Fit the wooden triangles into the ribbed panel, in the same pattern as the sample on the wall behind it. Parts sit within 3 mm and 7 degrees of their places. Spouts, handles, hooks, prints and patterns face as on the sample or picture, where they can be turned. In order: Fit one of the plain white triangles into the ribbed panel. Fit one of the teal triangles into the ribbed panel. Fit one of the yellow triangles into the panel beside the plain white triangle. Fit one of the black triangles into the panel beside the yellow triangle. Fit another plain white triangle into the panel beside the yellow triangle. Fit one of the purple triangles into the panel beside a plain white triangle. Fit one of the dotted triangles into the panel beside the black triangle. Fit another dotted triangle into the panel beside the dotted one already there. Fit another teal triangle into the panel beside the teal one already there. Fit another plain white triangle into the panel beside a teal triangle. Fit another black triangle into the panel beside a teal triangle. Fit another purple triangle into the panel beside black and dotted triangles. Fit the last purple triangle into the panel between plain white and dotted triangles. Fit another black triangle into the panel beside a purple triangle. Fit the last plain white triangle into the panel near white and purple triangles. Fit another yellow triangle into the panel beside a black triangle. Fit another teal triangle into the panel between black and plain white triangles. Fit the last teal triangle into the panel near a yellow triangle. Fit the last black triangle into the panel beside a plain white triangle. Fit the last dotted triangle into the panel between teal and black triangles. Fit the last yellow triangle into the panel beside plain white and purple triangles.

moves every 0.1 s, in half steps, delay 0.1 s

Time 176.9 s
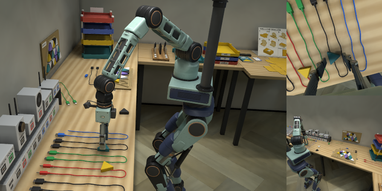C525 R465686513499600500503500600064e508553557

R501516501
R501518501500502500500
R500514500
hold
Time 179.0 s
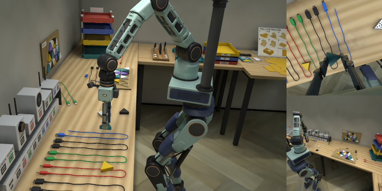C525 R466666528499600496509504599046e514535572

R507476601501508499500
R507488606503508497500
R508496608503506497500
R508504605501506499500
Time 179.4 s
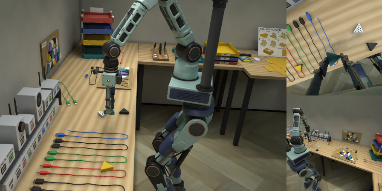C525 R468660551500600496516504599046e519527585

R508506605503508497500
R508506605503508497500
R508506608504508499500
R507504606503506500500
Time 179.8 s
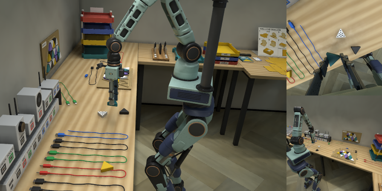C525 R470661578501600497522503598046e522523597

R508504605503506500500
R508502605504508499500
R508500608504508499500
R508500605501508499500
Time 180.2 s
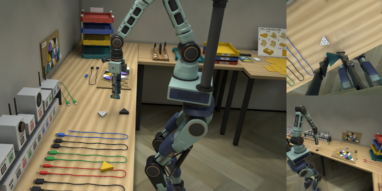C525 R471662598501600499526501596046e523522604

R507500606501508499500
R508498605503508500500
R508498605504508502500
R507498606503508500500
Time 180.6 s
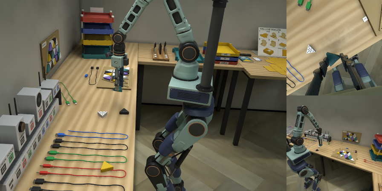C525 R474662625501600500533500594046e524521615

R507498606503506500500
R510500606503506500500
R508502608504508502500
R508506605504508502500
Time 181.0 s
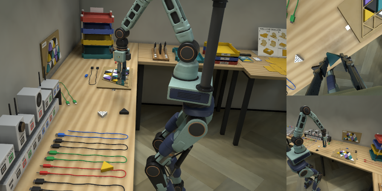C525 R476661649501600501538499593046e523523624

R508510605503508500500
R507514606501508501500
R507522603501508501500
R509530599500508503500
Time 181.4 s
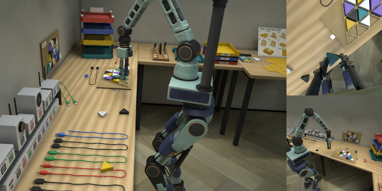C525 R477663670501600502543498590046e521527633

R507538595500506503500
R507548587500506503500
R505554569500506503500
R503552547501504501500
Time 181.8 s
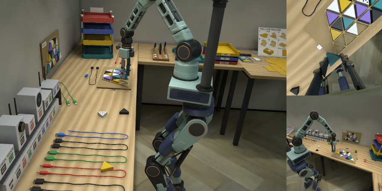C525 R479672691500600500547500588046e518536648

R502548528
R501536513500502500500
R500522506
hold
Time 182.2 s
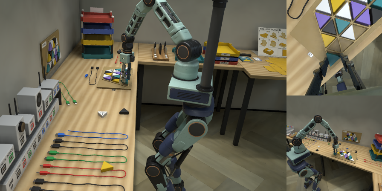C525 R480683698500600500550500587046e514545656

R499502499
hold
hold
R501506499
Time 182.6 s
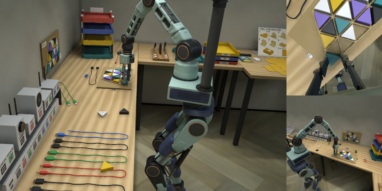C525 R480683698500600500550500587046e514545656

R500510497
R499512499501500501500
R500512500
R500508500
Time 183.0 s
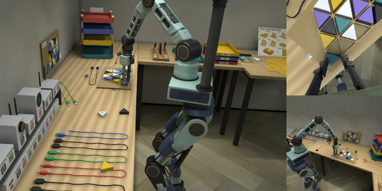C525 R480686698499600501550500587046e514546656

R500504500500500500510
R500502500501498499505
hold
R500500500500500500500
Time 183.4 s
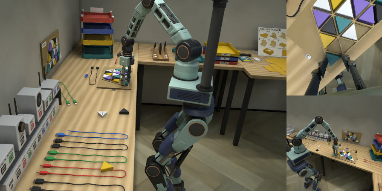C525 R480687698499600502549499587053e513546657

R500496500
R500486500
R500474494500500500512
R501464469499496499500
